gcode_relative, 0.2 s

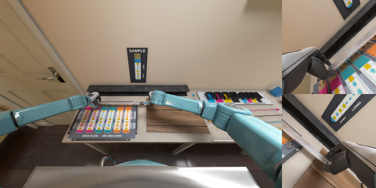R 504 -74 59, 0 0 -100, 100 -1 0, 16, tips 15 31 124, 23 61 126, 7 62 125. L 506 307 58, 12 -1 -99, -99 2 -12, 6, tips 15 -32 125, 15 -62 126, 6 -45 63. Base. Head 0 50. Camera 111 0 629, 64 0 -77, 0 -100 0

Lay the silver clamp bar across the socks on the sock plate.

T1 G91 G1 X-5.2 Y43.7 Z0.1 A0.0 B0.0 C0.0 S1.0
T2 G91 G1 X-6.2 Y43.7 Z-0.2 A0.0 B0.0 C0.0 S0.0
